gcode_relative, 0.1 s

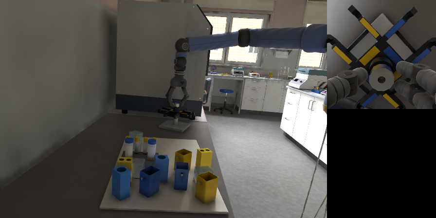R 752 -644 157, 0 1 -100, 96 28 1, 41, tips 0 -32 177, 15 31 178, -15 31 178. Base. Camera 922 786 463, -6 -97 -24, -100 4 7

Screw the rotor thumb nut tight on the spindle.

G91 G1 X0.6 Y0.4 Z-0.3 A0.0 B0.1 C10.5 S40.9
